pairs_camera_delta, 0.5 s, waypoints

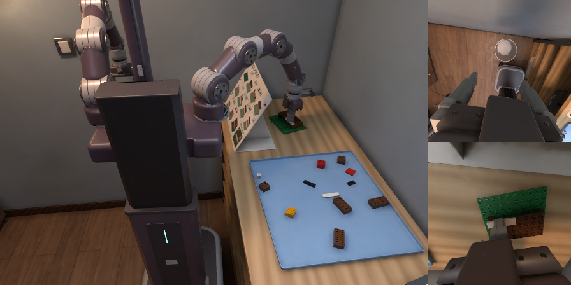R 374 -115 1482, 4 78 62, -34 -57 75, 0. L -429 -265 1483, 4 79 62, 100 -5 0, 94. Base. Camera 886, -4 -79 -62

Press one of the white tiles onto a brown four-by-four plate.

R: position x=+4 y=-4 z=-28 rotation rx=+0.0 ry=+5.7 rz=+4.8 grip=+1 | L: position x=+2 y=-1 z=+0 rotation rx=+0.0 ry=-0.1 rz=+0.1 | base forward=+1 left=+0 turn_left=+0.0
